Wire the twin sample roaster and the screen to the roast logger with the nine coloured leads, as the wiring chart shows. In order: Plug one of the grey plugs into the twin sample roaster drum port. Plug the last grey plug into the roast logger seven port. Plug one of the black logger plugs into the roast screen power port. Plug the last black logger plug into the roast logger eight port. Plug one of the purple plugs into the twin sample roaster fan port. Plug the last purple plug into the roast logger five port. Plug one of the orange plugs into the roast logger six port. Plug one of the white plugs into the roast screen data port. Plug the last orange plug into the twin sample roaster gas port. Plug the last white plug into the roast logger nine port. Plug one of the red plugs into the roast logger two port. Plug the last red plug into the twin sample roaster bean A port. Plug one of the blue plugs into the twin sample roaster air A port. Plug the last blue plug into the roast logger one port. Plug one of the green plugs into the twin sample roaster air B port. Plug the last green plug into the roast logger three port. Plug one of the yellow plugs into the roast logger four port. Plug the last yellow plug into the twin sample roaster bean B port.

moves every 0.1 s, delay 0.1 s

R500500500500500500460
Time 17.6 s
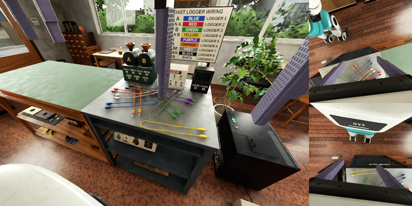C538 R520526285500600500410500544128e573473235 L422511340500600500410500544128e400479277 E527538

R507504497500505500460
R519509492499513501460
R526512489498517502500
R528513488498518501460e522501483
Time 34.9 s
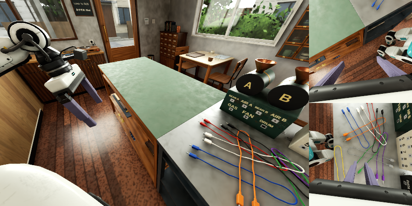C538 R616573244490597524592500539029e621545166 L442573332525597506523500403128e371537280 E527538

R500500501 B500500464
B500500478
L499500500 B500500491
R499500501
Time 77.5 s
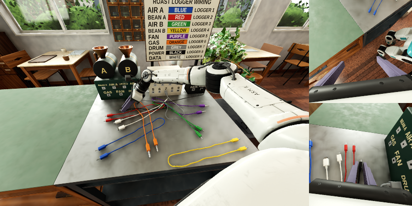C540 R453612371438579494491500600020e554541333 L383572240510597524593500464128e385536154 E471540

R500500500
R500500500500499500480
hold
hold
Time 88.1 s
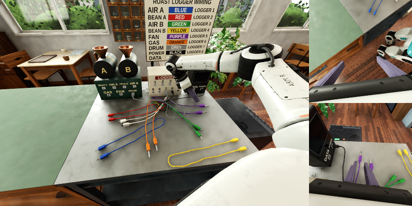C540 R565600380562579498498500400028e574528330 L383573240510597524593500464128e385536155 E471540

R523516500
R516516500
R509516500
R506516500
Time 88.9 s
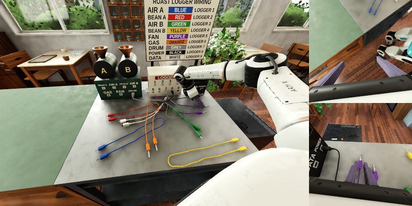C540 R575612380561579498497500400025e581533329 L383572240510597524593500464128e385536154 E471540

R500500500500500500475
hold
hold
hold
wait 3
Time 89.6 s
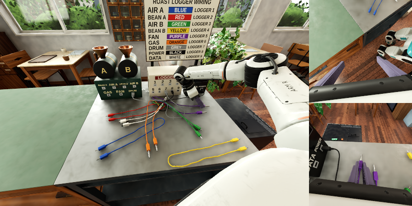C540 R575612380562579498497500400014e581533329 L383572240510597524593500464128e385536155 E471540

hold
R496487500500499500500
R492473500500497500500
R485463500500492500500
R478459500500487500500e501480497
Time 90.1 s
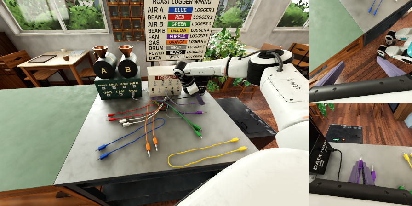C540 R573605380561579501501500400014e582531328 L383572240510597524593500464128e385536154 E471540

R470465500500484500500e495481499
R463476498500483499500e489485501
R457485497500483499500
R454489497499483500500
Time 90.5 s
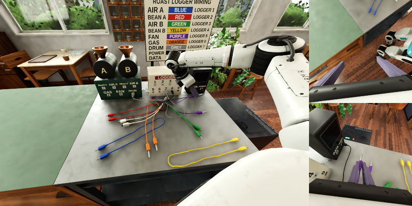C540 R558591379560578517526500404014e580522327 L383572240510597524593500464128e385536155 E471540

R452493497499483501500
R451495496500483501500
R450497496500483500500
R449498497500482500500
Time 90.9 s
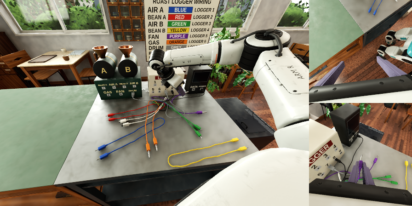C540 R537588378553579531551500414014e571520329 L383572240509597524593500464128e385536155 E471540

R448498497500482500500e472494502
R449499496500482500500e471495501
R448500496500483501500e472497500
R448500496500483501500e473498499
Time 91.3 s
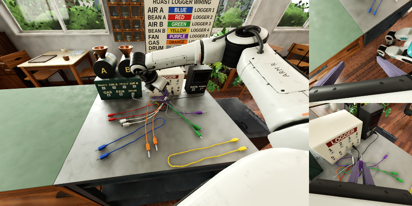C540 R514587376543578545572499431014e558518330 L383572240509597524593500464128e385536155 E471540

R448500496500482501500
R448501497500482501500
R449501498500482500500
R449502498500482500500
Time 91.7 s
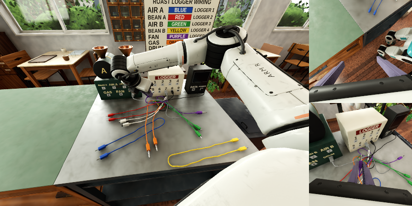C540 R490587374530579554588499453014e545518330 L383572240509597524593500464128e385536155 E471540

R449503498500482501500
R450503500500482501500
R451504501500482501500
R452507503500482501500
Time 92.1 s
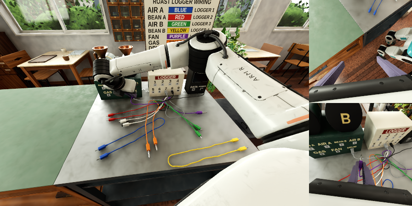C540 R468589374514579560598499478014e533520328 L383572240509597524593500464128e385536155 E471540

R456513509500482501500
R461518515501483501500
R472521518501486501500
R482522517500490501500
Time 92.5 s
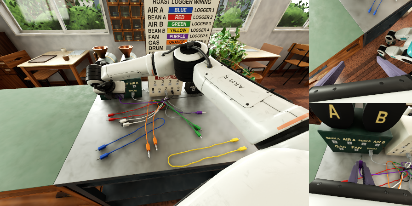C540 R449595378498579561600499504014e524525325 L383572240509597524593500464128e385536155 E471540

R490520514500494501500
R496517509
R499511504
R499505502
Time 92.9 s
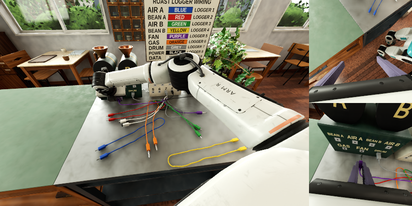C540 R446603384493579561599499512014e521532325 L383572240509597524593500464128e385536154 E471540

R500502501
hold
hold
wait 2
R499499505
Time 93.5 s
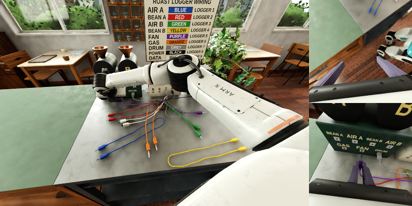C540 R446604384493579561599500511014e521533325 L383572240510597524593500464128e385536154 E471540

R498499510
R498500509
R498500507
R498500506
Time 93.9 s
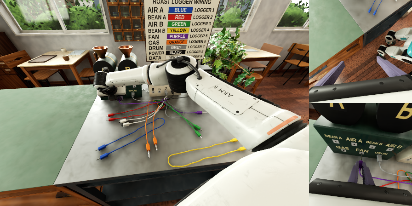C540 R445604387494579561599499511014e520534324 L383572240509597524593500464128e385536154 E471540

R499500506
R499500505
R499500504
R500500503
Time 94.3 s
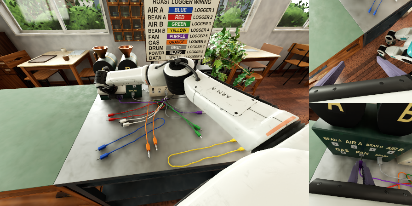C540 R445604390493579561599500511014e518535324 L383572240509597524593500464128e385536154 E471540

hold
hold
R499499504
R499499507
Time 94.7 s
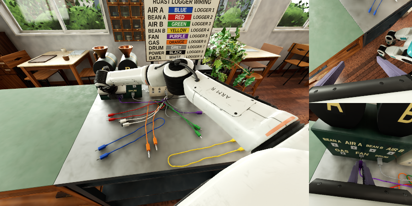C540 R445604390493579561599500511014e518535324 L383572240509597524593500464128e385536155 E471540

R499500509
R499500510
hold
hold
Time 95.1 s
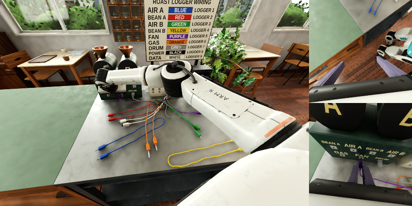C540 R444604393494579560599499511014e516537323 L383572240509597524593500464128e385536155 E471540

R499501508503500501500
R499502512504500501500
R499501515504500501500
R499501516
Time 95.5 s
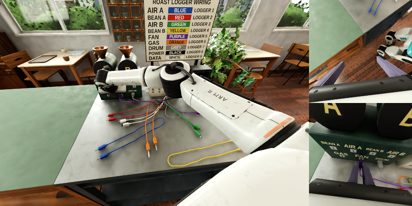C540 R444604394494578562599500511014e515537323 L383572240509597524593500464128e384536155 E471540

R499501513
hold
hold
R499501510
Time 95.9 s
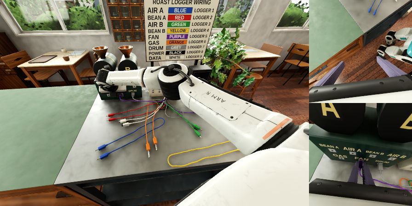C540 R444604397493578563599500511014e514538322 L383572240509597524593500464128e384536155 E471540

R499501512
hold
hold
R500500505500499501500
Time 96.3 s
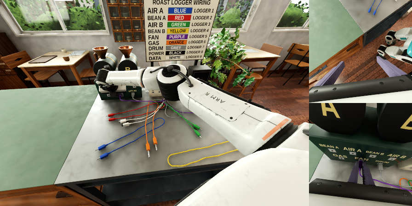C540 R444604397494578562599499511014e513539322 L383572240509597524593500464128e384536155 E471540

R500499499499499501500
R500499498
R500499498500500500500
hold
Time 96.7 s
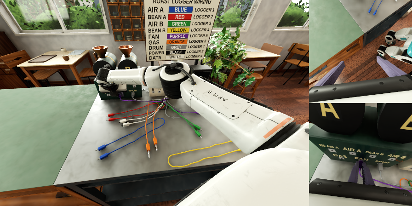C540 R444604396493579562599500512014e516537322 L383572240510597524593500464128e385536154 E471540

hold
R500499498500501500511
hold
R500499498
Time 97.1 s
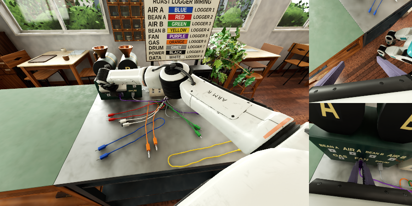C540 R444604396493579562599500512014e515537322 L383572240510597524593500464128e385536154 E471540

hold
hold
hold
R502489491
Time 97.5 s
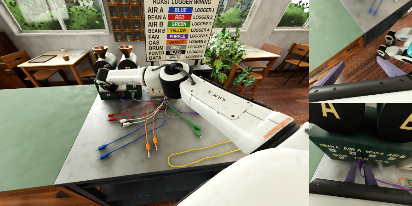C540 R444604396493579561599500511025e515537322 L383572240510597524593500464128e385536154 E471540

R505478481499502500500
R514472475499508500500e512473505
R523472471500514500500e511471503
R532478475500518499500
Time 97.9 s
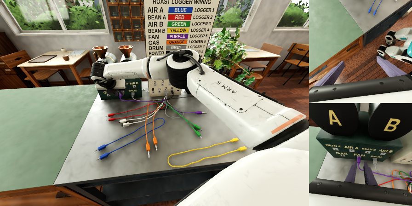C540 R448594387498579562600500503025e520530324 L383572240510597524593500464128e385536154 E471540

R538486481499519499503
R541492486499519499500
R543494488499519500500
R545496490499519500500
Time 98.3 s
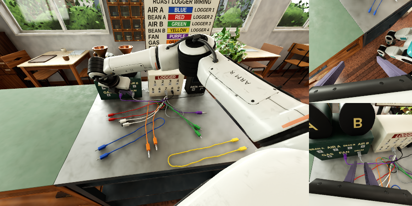C540 R464588379515579560597500476028e526522326 L383572240510597524593500464128e385536155 E471540

R546497491499520499500
R547499491500520499500
R547499492500519499500
R547500493499519499500
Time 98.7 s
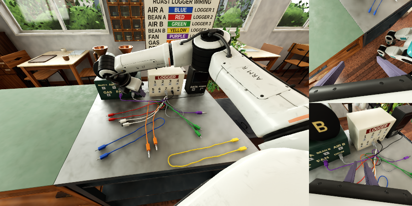C540 R485587375531579554586501450028e536519328 L383572240510597524593500464128e385536155 E471540

R547500493499519499500
R547500493499519499500
R547501494500519500500e524497502
R547502493500519500500
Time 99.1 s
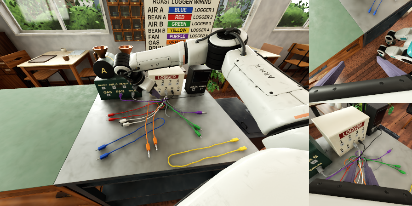C540 R505587372545579542569500427028e546519330 L383572240510597524593500464128e385536155 E471540

R546501493500518499500e524496500
R545502494499518499500e523493498
R545503493499519500500e524496498
R544504493500519500500
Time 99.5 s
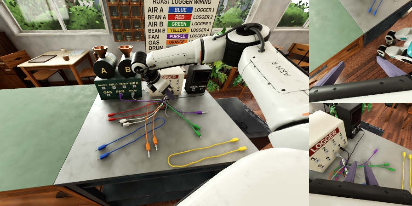C540 R526588369555579528546500411028e558517330 L383572240510597524593500464128e385536155 E471540

R543506494500518499500
R541511493500518499500
R538516493500518500500
R529519494499515500500
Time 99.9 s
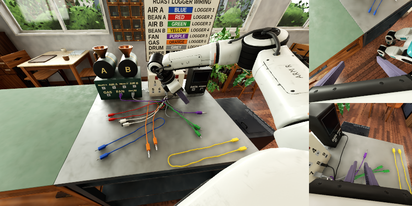C540 R545592366560579512519500402028e569519329 L383572240510597524593500464128e385536155 E471540

R519518496499511499500
R510512498500506499500
R504506499
R501502500500501500500
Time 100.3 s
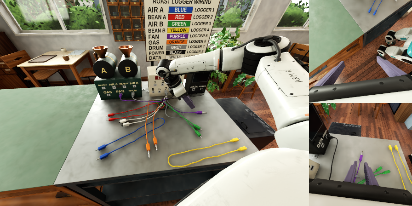C540 R552598364562579503505500400028e574523329 L383572240510597524593500464128e385536154 E471540

R500500500
hold
hold
R512505500501502500497
R524511501500504500500
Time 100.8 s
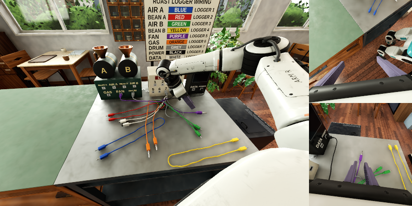C540 R552598364562579502504500400028e574523329 L383572240510597524593500464128e385536155 E471540

R527515500500504501500
R523517500500503500500
R515517500
R508516500500501500500
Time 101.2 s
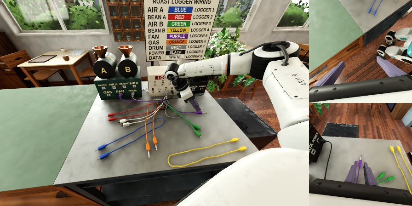C540 R563605364562579499498500400025e581526328 L383572240510597524593500464128e384536155 E471540

R505515500
R504515500
R502509500
R500503500
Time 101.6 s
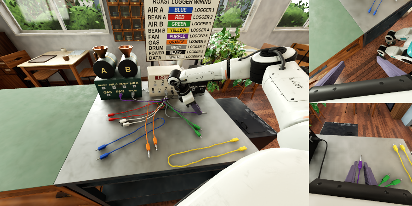C540 R566612364562579498497500400025e582529328 L383572240510597524593500464128e385536155 E471540

hold
R500500500500500500475
hold
hold
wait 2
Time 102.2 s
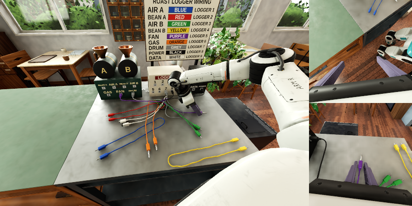C540 R566612364562579498497500400019e582530328 L383572240510597524593500464128e385536155 E471540

hold
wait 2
R496486501500498500500e499490499
R492473501500495500500
R488467502500489500500
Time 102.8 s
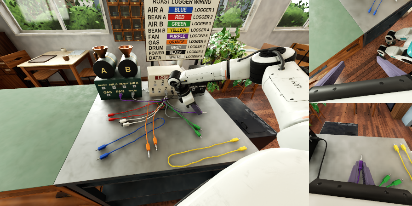C540 R565610365562579499499500400014e582528327 L383572240509597524593500464128e385536154 E471540

R486468505500484500500
R485471506500483500500
R484475505500482499500
R481481505500482499500
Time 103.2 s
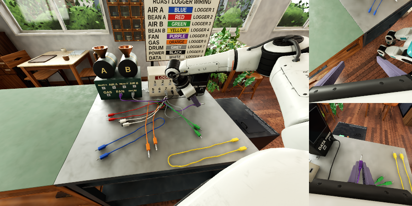C540 R559596366560579512520500402014e583522326 L383572240510597524593500464128e385536155 E471540

R477485506500482500500
R475489506499482500500
R474492507500482500500
R473495507500482501500
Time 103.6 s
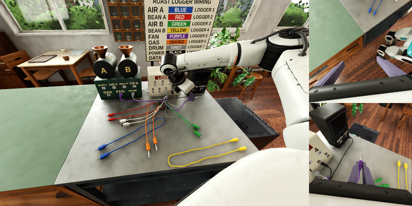C540 R550589369555579528547499412014e581518326 L383572240509597524593500464128e385536155 E471540

R471496506500482501500
R471497506500482500500e491493501
R470499507500482500500
R470500507500482501500
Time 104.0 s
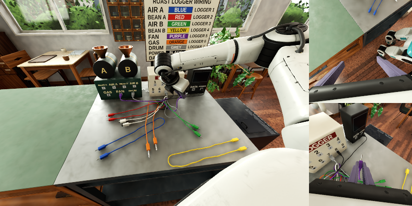C540 R537587372545579543569500428014e578516326 L383572240509597524593500464128e385536155 E471540

R469501507500481501500
R470502507500481501500
R470502508500482500500
R471503509500482500500
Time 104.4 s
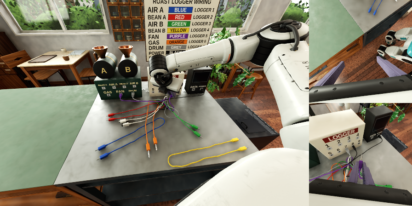C540 R523587375531579553587500450014e575515327 L383572240509597524593500464128e385536155 E471540

R472505509500482501500
R474507510500482501500e498502501
R476509512500482501500e499502501
R478512514500481501500
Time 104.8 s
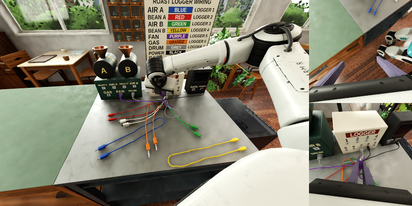C540 R511590379515579559597499476014e572516328 L383572240509597524593500464128e385536155 E471540

R481516516501482501500
R484520517501484500500
R487521516500486500500
R491519512500491501500
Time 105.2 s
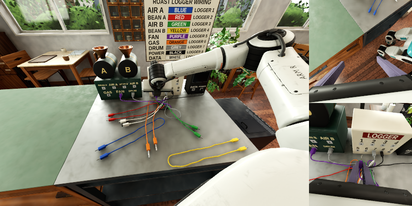C540 R502597386499579562600499503014e573520329 L383573240509597524593500464128e385536154 E471540

R497517509
R499512505500499500500
R499505502
R500501501
